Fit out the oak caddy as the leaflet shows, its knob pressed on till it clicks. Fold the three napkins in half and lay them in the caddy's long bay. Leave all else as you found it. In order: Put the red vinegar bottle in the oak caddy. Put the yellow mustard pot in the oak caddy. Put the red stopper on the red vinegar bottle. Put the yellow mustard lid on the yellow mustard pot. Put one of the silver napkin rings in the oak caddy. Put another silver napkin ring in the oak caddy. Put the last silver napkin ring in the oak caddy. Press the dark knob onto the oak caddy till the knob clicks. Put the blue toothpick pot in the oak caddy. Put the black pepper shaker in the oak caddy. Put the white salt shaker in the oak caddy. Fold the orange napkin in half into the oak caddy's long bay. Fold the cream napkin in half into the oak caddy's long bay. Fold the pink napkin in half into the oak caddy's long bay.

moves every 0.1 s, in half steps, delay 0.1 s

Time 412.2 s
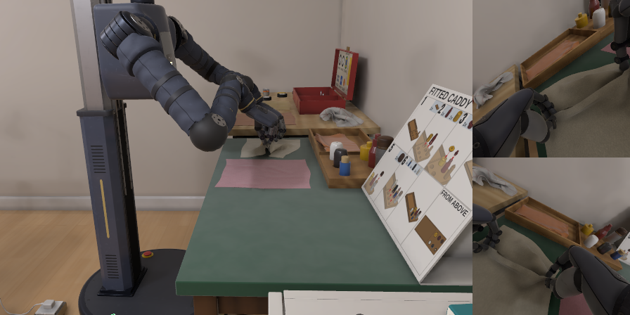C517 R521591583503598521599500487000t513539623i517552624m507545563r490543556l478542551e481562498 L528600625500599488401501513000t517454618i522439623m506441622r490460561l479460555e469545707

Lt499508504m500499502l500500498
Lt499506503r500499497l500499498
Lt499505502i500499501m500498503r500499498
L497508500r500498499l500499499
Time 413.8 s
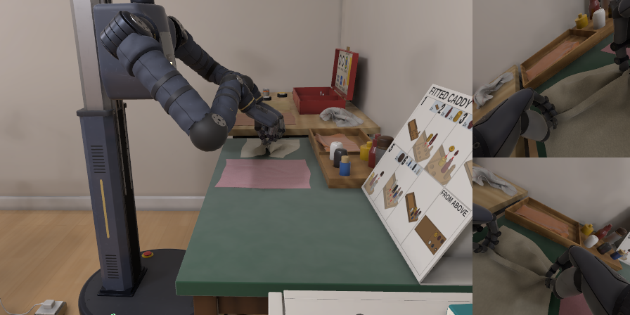C517 R521591583503598521599500487000t513539623i517552624m507545563r490543556l478542551e481562498 L528600624500599488401501513000t516457621i523443624m506444622r490458558l478459553e469545707

L497508502i498515495r499499499l500500499
Lt503475487i498515494m499512494r499499499
Li498516494
L497508500t503474487m499513495
hold
Lm499513494
Lt503472486i497516493
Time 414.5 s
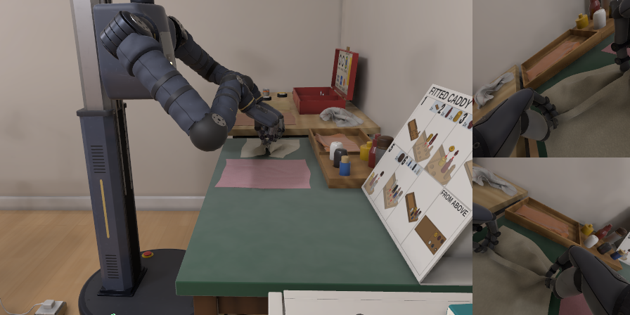C517 R521591583503598521599500487000t513539623i517552624m507545563r490543556l478542551e481562498 L528599625500599488401502513000t517458622i524444625m506446623r490457556l478458551e469545707

L497508500
Lm500513493
hold
L496506501
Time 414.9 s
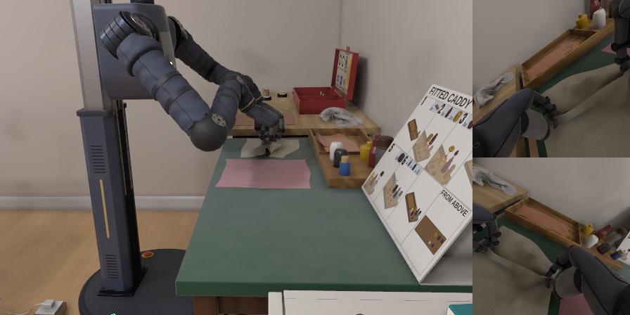C517 R521591583503598521599500487000t513539623i517552624m507545563r490543556l478542551e481562498 L528599625500599488401501513000t518458622i525443625m508446623r490457556l478458551e469545707

L497504500t502472485i495517493m496513494
L497502500
R500498500 L498496501
L498490501498500501500m500513493
